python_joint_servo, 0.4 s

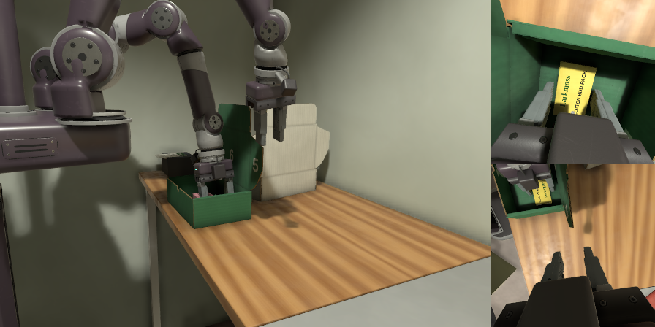R joints 24 14 18 114 28 33 -131, 401 -279 228, 17 21 -96, 98 -13 14, 35. L joints -39 59 6 100 44 9 -103, 375 -99 21, 3 -17 -98, -99 14 -6, 61. Torso joints 752. Base. Camera -81 -868 323, 57 80 -20, 82 -58 1
right.servo_j([0.422, 0.238, 0.316, 1.992, 0.489, 0.578, -2.287])
right.gripper.move(0.035)
left.servo_j([-0.683, 1.023, 0.113, 1.753, 0.766, 0.159, -1.789])
left.gripper.move(0.061)
torso.move(0.752)
base.move(0.000, 0.000, 0.000)

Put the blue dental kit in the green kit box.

right.servo_j([0.422, 0.236, 0.316, 1.994, 0.490, 0.578, -2.289])
left.servo_j([-0.688, 0.974, 0.078, 1.818, 0.699, 0.171, -1.716])
